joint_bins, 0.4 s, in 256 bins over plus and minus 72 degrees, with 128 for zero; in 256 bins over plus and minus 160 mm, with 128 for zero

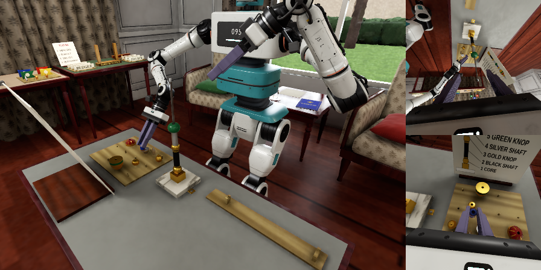R joints 45 53 -83 111 13 -59 -102, 509 -232 82, 64 1 -77, 2 -100 0, 21. L joints 52 44 -14 116 95 -98 -13, 444 150 451, 25 -68 -69, 94 34 0, 80. Torso joints 362. Camera 966 573 604, -64 -60 -48, -68 73 -1

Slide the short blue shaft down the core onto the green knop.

145 130 134 147 151 113 113 1 128 128 128 128 128 128 128 158 128
